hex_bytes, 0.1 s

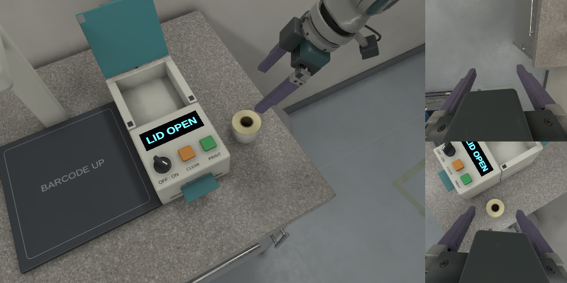R 83 440 351, -45 89 6, 13 0 99, 80. L 202 310 -41, 0 100 0, -46 0 89, 80. Camera 1514, -1 88 48, 100 2 0

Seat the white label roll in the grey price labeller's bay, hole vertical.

7C0802885800800800000800802895800800800000
